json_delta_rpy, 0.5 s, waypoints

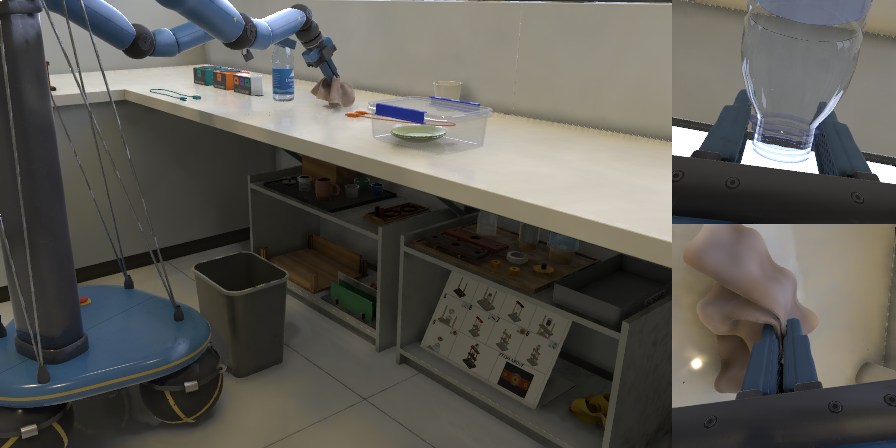R 835 -226 842, 51 -21 -83, 77 -31 56, 8. L 866 -30 936, 84 -42 -34, 44 90 0, 55. Base. Camera -976 -1330 1091, 81 49 -33, 52 -86 0

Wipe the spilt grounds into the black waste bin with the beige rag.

{"right": {"position": {"x": -7.6, "y": 5.7, "z": -69.8}, "rotation": {"roll": -0.2, "pitch": -1.4, "yaw": -3.0}, "grip": 0.04}, "left": {"position": {"x": 0.0, "y": 0.0, "z": 0.2}, "rotation": {"roll": 0.0, "pitch": -0.1, "yaw": 0.0}, "grip": 0.55}, "base": {"forward": 0.1, "left": 0.2, "turn_left": 0.0}}
